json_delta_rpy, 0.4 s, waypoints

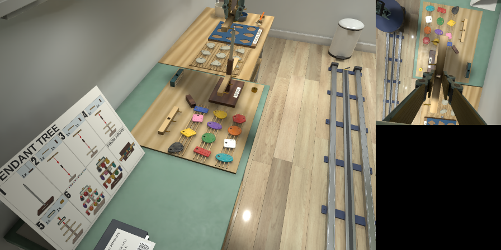R 921 -336 1235, 2 1 -100, 98 21 2, 21. Base. Camera 479 644 1656, 40 -61 -68, -84 -55 0

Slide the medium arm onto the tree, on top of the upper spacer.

{"arm": {"position": {"x": -6.5, "y": -13.2, "z": -113.7}, "rotation": {"roll": -0.7, "pitch": 1.0, "yaw": -0.2}, "grip": 0.07}, "base": {"forward": 0.0, "left": -0.1, "turn_left": 0.0}}
